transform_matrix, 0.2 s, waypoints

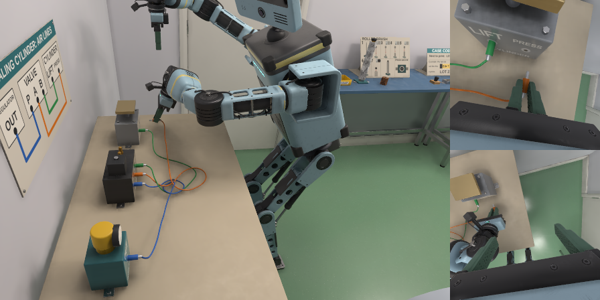R 550 -190 340, 0 -1 -100, 0 -100 1, 110. L 575 -43 62, 42 -1 -91, 0 -100 1, 11. Base. Camera 536 1170 715, -18 -81 -56, -98 18 6
right matrix: 1.000 0.000 0.000 0.550 0.000 -1.000 -0.012 -0.190 0.000 0.012 -1.000 0.340; gripper: 0.110
left matrix: 0.907 0.000 0.421 0.575 0.004 -1.000 -0.008 -0.043 0.421 0.009 -0.907 0.062; gripper: 0.011
base: 0.000 0.000 0.000

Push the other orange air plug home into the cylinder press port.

left matrix: 0.906 -0.001 0.422 0.576 0.004 -1.000 -0.010 -0.044 0.422 0.011 -0.906 0.061; gripper: 0.000
